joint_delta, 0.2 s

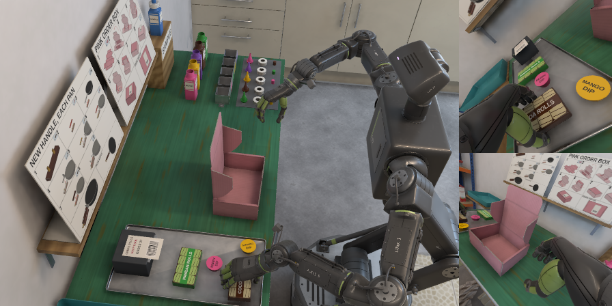R joints 63 80 -67 127 73 -36 38, 437 -211 979, 10 40 -91, 93 30 23, 48, tips 15 15 124, 21 78 125, 4 79 125, -13 79 121, -28 81 109. L joints 40 74 -58 108 43 -47 48, 482 370 826, 6 0 -100, -100 -2 -6, 77, tips 15 -1 124, 21 -93 125, 4 -94 125, -12 -95 121, -28 -95 107. Torso joints 400. Base. Camera 452 1118 2160, 7 -69 -72, -99 -12 2

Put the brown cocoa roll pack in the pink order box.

R500500500500500500500501t500500500i500500500m500500500r500500500l500499500 L500500500500500500500490t500494500i500506500m500505500r500505500l500504502 B500500500
